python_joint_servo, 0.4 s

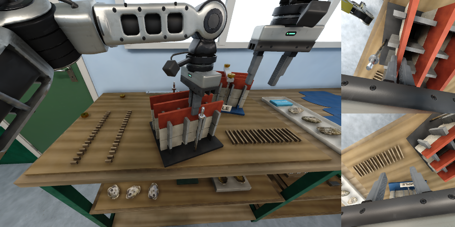R joints 124 32 -98 75 -65 107 -136, 476 -182 1104, 0 0 -100, -1 100 0, 50. L joints 117 11 -96 83 116 -92 11, 423 -6 1020, 0 0 -100, 86 50 0, 7. Torso joints 323. Base. Head 10 36. Camera 126 15 1213, 80 14 -58, 17 -99 0
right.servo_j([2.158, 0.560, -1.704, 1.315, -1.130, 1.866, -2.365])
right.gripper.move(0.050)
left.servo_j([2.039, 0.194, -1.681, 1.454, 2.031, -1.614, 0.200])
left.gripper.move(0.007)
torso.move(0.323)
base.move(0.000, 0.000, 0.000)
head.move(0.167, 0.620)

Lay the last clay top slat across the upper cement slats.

left.gripper.move(0.024)
head.move(0.166, 0.620)
